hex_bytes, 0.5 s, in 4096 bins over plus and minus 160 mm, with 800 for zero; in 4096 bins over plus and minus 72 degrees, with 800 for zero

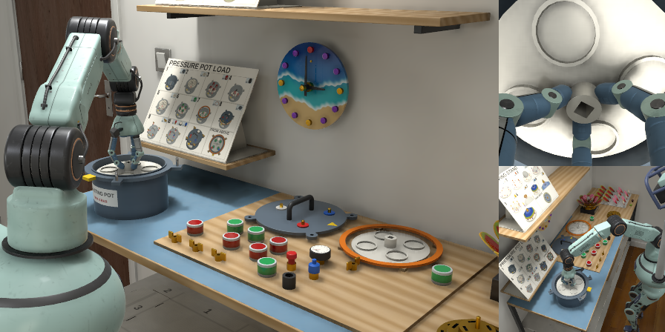R -356 523 1734, 0 100 -2, -75 1 66, 23, tips 0 -18 146, 19 11 146, -16 9 145. Base. Camera 658, 0 29 96, 100 0 0

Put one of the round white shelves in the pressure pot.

7FC805895800800800DDB800800800800800800800800800800800800
